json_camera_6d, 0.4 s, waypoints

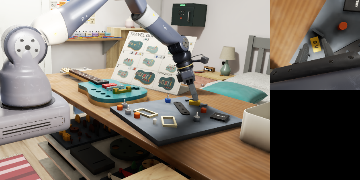R 250 26 1095, 34 93 17, -19 24 -95, 40. Base. Camera 354, 4 -96 -26
{"arm": {"position": [0.250, 0.026, 1.095], "rotation": [0.921, -0.293, -0.258, -0.190, 0.240, -0.952], "gripper": 0.040}, "base": [0.000, 0.000, 0.000]}

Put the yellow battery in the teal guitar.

{"arm": {"position": [0.249, 0.034, 1.098], "rotation": [0.920, -0.293, -0.259, -0.191, 0.241, -0.952], "gripper": 0.040}, "base": [0.000, 0.000, 0.000]}
